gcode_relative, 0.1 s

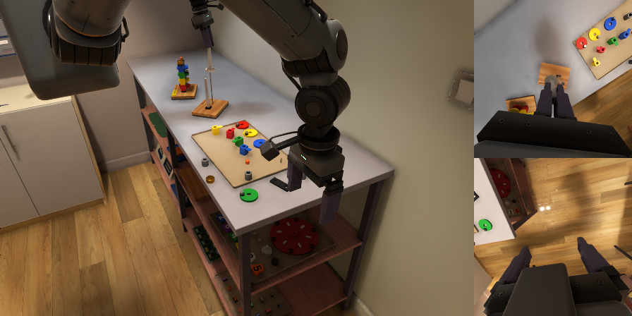R 346 -523 258, 0 0 -100, 0 -100 0, 94. L 521 437 302, 15 -16 -98, -70 -71 1, 11. Base. Camera 26 -896 686, 34 75 -57, 90 -43 -3

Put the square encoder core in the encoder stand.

T2 G91 G1 X-0.3 Y0.8 Z-0.2 A0.0 B0.0 C0.0 S0.4
